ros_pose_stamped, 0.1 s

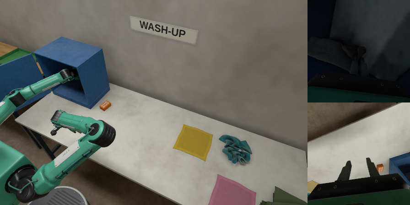R 467 -111 224, 34 0 -94, 16 99 6, 44. L 963 214 270, 93 -9 -36, 37 23 90, 5. Base. Camera 17 -859 1236, 64 29 -71, 44 -90 2
right_pose: {position: {x: 0.4669, y: -0.1112, z: 0.2239}, orientation: {x: 0.083, y: 0.981, z: 0.016, w: 0.174}}
right_gripper: {position: 0.0444}
left_pose: {position: {x: 0.9632, y: 0.2143, z: 0.2705}, orientation: {x: 0.533, y: 0.629, z: 0.322, w: 0.465}}
left_gripper: {position: 0.0052}
base: {forward: 0.0000, left: 0.0000, turn_left: 0.000}

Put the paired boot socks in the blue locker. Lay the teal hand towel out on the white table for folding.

right_pose: {position: {x: 0.4668, y: -0.1113, z: 0.2240}, orientation: {x: 0.083, y: 0.981, z: 0.016, w: 0.174}}
left_pose: {position: {x: 0.9903, y: 0.2113, z: 0.2582}, orientation: {x: 0.532, y: 0.634, z: 0.322, w: 0.461}}
left_gripper: {position: 0.0024}
